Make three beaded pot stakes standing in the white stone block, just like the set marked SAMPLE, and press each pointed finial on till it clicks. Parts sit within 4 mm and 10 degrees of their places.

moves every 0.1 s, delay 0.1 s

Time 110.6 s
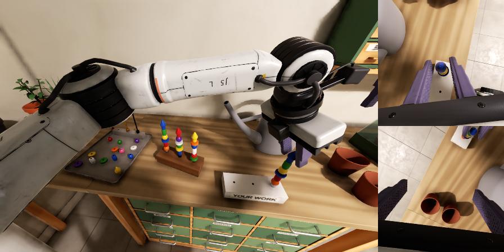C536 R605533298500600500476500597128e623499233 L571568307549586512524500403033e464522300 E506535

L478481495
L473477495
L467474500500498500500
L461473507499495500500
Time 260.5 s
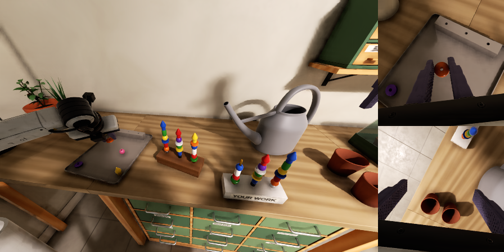C536 R605534298500600500476500597128e623500233 L413592356473579556590500544027e374545269 E506535

hold
L506493498500503500500
L513485495500505500500
L522475491500508500500
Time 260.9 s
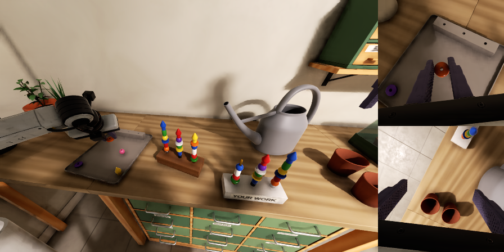C536 R605534298500600500476500597128e623500233 L415590355475579556591500541027e374545269 E506535

L530466489500511500500
L537459486499514500500
L541456485499515500500e507484511
L545458483500516500500e511481514
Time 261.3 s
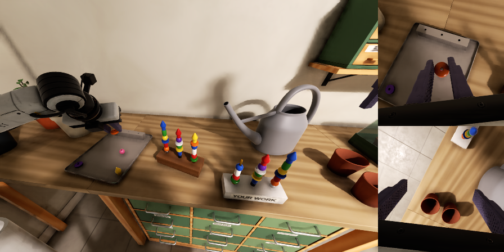C536 R605534298500600500476500597128e623500233 L429574350485579560597500524027e376541272 E506535

L549462481500517500500
L552469479499517500500
L555475478499517499500
L557482477500517499500
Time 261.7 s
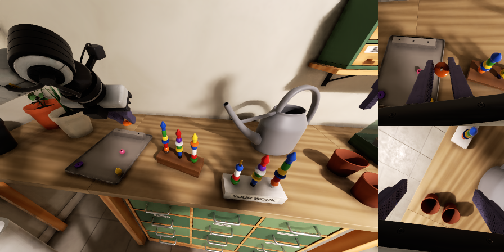C536 R605534298500600500476500597128e624500233 L451559341501579562600500499027e382534279 E506535

L559488476500517500500
L560494476500516500500e530487523
L560499475500516499500e532489521
L560503474500516499500e536493521
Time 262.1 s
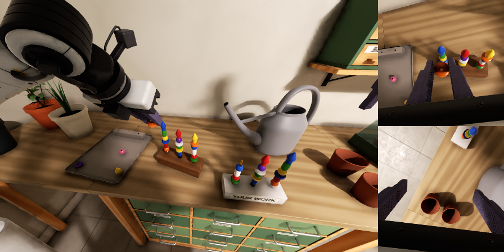C536 R605534298500600500476500597128e623500233 L477555330516579560597501474027e394529290 E506535

L560506475500516499500e538495520
L560509475500516500500
L559512475500516500500
L558516474499516499500
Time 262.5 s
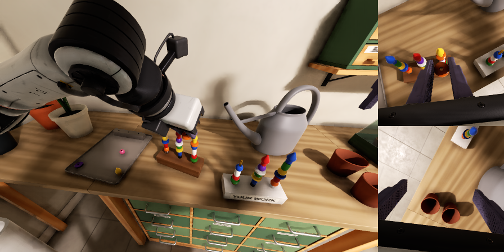C536 R605534298500600500476500597128e623500233 L504558319529579554587501451027e412526299 E506535

L556518475499516499500
L550518478500515499500
L542516482500512499500
L530513487500509499500
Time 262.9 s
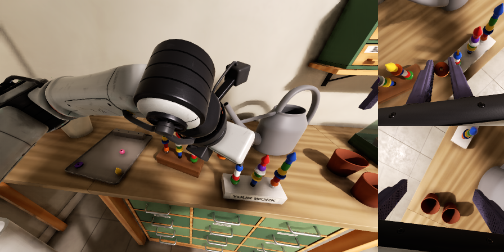C536 R605534298500600500476500597128e623500233 L527565309541579546574501433027e430528304 E506535

L519509492500506499500
L508504496
L502501499
L500500500
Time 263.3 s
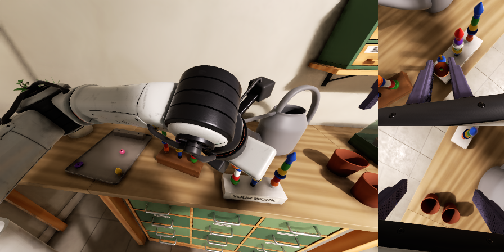C536 R605534298500600500476500597128e623500233 L534569305544579543569500428027e437531305 E506535

hold
L501500501
L506500507
L512501513
L515502514
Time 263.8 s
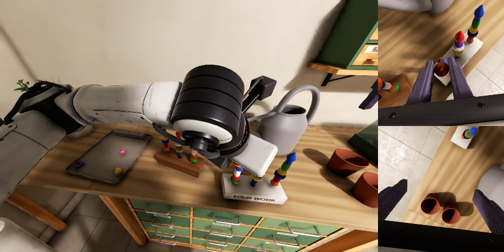C536 R605534298500600500476500597128e624500233 L536569307544579543569500428027e437531306 E506535

L513502512
L507503508
L502505503
L501506500
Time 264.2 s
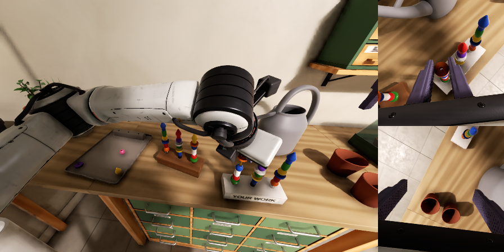C536 R605534298500600500476500597128e624500233 L541570312544579542569500428027e441532306 E506535

L500507500
L500510499
L500512500
L500511500
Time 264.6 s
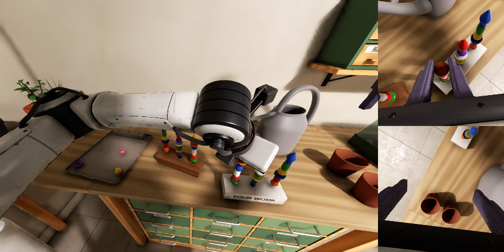C536 R605534298500600500476500597128e624500233 L541574312544579543569500428027e440534306 E506535

L500509500500500500514
hold
L500502501
hold
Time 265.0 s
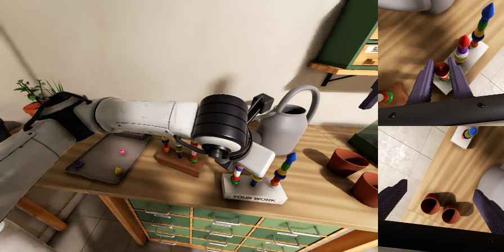C536 R605534298500600500476500597128e624500233 L541577312545579543569500428027e440536306 E506535

hold
hold
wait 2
L495494495
L489488490
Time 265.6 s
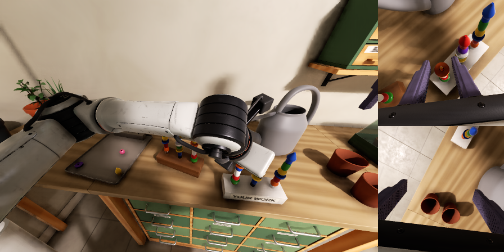C536 R605534298500600500476500597128e624500233 L541577312544579543569500428041e440536306 E506535

L483481485e489485498
L478477482500499500500
L470483486499494501500
L464493494499488501500
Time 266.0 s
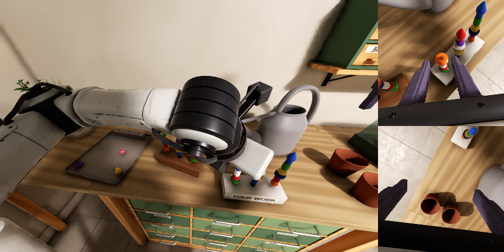C536 R605534298500600500476500597128e623500233 L534569306545578543570500428041e436530305 E506535

L463502503498484500500
L464509508498482500490
L464512510498482500500
L465512510498482501500
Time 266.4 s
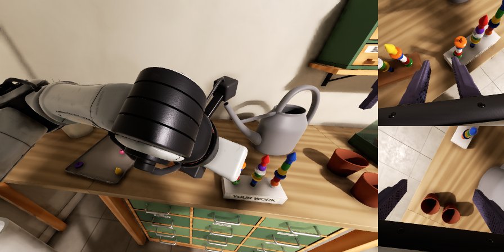C536 R605534298500600500476500597128e624500233 L518569306534579550584498445041e428529304 E506535

L465512509498482501500
L465512509499482501500e485493495
L465512509499481500500e483487493
L465511508498481500500e482486492
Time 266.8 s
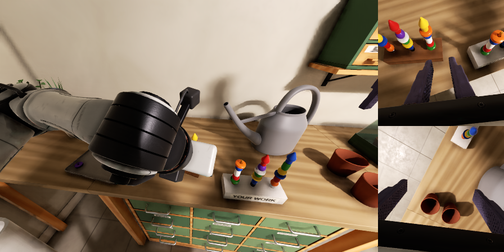C536 R605534298500600500476500597128e624500233 L502575310520581555595497470031e421529303 E506535

L465511508498482500500e483487491
L465511508498482501500e483495494
L465511508498482501500e484494493
L465512508498482500500e483493491
